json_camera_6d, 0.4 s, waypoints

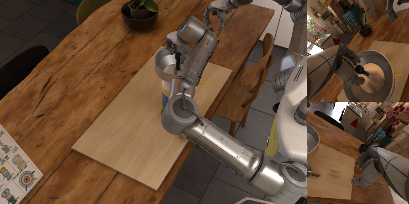R 268 -340 1703, 1 66 75, -71 -52 47, 46, tips 13 19 134, 26 81 135, 6 82 135, -11 43 71. L 101 -193 1578, 2 68 73, 51 62 -59, 50, tips 13 -17 134, 26 -83 136, 7 -83 135, -11 -44 71. Base. Camera 1396, -1 -69 -72
{"right": {"position": [0.268, -0.340, 1.703], "rotation": [-0.703, 0.535, -0.468, -0.711, -0.522, 0.472], "gripper": 0.046, "thumb": [0.013, 0.019, 0.134], "index": [0.026, 0.081, 0.135], "middle": [0.006, 0.082, 0.135], "ring": [-0.011, 0.043, 0.071]}, "left": {"position": [0.101, -0.193, 1.578], "rotation": [0.862, -0.382, 0.333, 0.507, 0.624, -0.594], "gripper": 0.050, "thumb": [0.013, -0.017, 0.134], "index": [0.026, -0.083, 0.136], "middle": [0.007, -0.083, 0.135], "ring": [-0.011, -0.044, 0.071]}, "base": [0.000, 0.000, 0.000]}

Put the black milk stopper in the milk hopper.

{"right": {"position": [0.268, -0.340, 1.703], "rotation": [-0.703, 0.535, -0.469, -0.711, -0.522, 0.472], "gripper": 0.046, "thumb": [0.013, 0.019, 0.134], "index": [0.026, 0.082, 0.135], "middle": [0.006, 0.082, 0.135], "ring": [-0.011, 0.043, 0.071]}, "left": {"position": [0.101, -0.199, 1.571], "rotation": [0.862, -0.382, 0.333, 0.507, 0.624, -0.594], "gripper": 0.052, "thumb": [0.013, -0.016, 0.134], "index": [0.026, -0.085, 0.136], "middle": [0.007, -0.085, 0.135], "ring": [-0.011, -0.043, 0.071]}, "base": [0.000, 0.000, 0.000]}
